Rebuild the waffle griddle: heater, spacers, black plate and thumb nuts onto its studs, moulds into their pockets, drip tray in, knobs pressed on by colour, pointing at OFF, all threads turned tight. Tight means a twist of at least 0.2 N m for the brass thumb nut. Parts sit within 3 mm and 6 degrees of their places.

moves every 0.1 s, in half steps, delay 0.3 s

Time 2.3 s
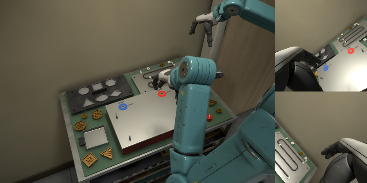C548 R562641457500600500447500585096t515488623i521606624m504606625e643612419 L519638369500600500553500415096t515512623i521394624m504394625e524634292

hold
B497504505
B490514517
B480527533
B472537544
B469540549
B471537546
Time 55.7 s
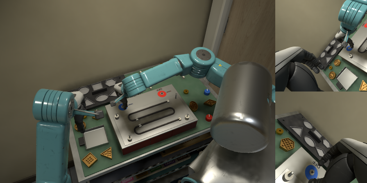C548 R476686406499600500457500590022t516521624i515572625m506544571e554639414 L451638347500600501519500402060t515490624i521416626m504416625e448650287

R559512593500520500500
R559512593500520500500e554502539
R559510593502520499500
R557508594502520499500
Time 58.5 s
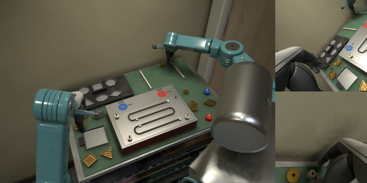C548 R537706503499600500530500595021t516521624i515572625m506543574e592652440 L451638347500600500519500402060t515490624i521416626m504416625e448650287

R500508500t499504500i500496500
Rt500504500i500496500
Rt500504500i500496500
Rt500504500i500496500
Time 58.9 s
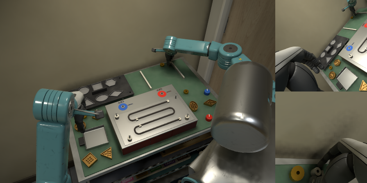C548 R537711503500600500530500595014t516527624i515567625m506543574e592654440 L451638347500600500519500402060t515490624i521416626m504416625e448650287

Rt500504500i500496500
Rt500504500i500495500
Rt500502499i500497499
Rt500506498i501494498m500500498
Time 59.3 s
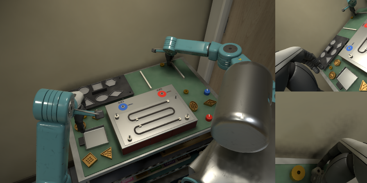C548 R537712503500600500530500595008t515531624i516563625m506543574e592654440 L451638347500600500519500402060t515490624i521416626m504416625e448650287

Rt500509497i501492497m500500497
R500496500
R500478500i501492498m500500497
R499458498502498499500m500500497
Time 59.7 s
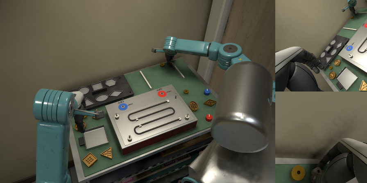C548 R537712503500600500530500595005t515532624i515561625m506544574e592654440 L451638347500600500519500402060t515490624i521416626m504416625e448650287

R499446481502488499500t501509498m500500497
R500446461500478500500m500500497
R499454442500476500500e553468510
R500464427499478498500m500500497
